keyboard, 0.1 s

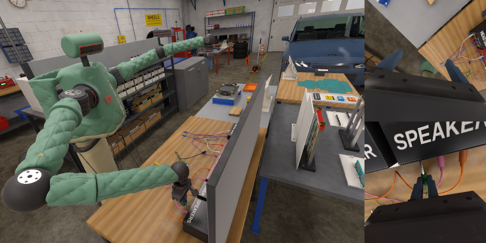R -70 774 559, 0 100 0, -48 0 -88, 13. L 202 345 1535, -1 100 0, 10 0 -99, 110. Base. Camera 814, -5 49 87, 100 10 0

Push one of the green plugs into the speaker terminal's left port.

R> x13
